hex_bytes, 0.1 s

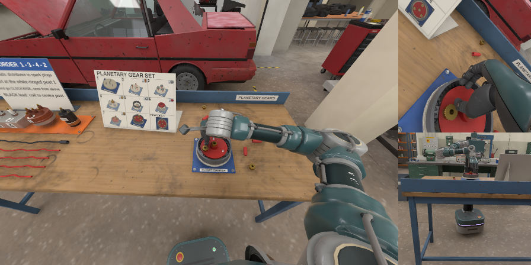R 28 460 370, 0 100 0, -13 0 99, 28, tips 17 28 124, 24 71 125, 6 71 125, -10 40 66, -22 39 59. Base. Head -9 48. Camera 1390, 0 74 67, 100 0 0

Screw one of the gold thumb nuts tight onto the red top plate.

7F57BE7FD800800800AB17EE7E57FC800800800800800800800800800800800800800800800800800
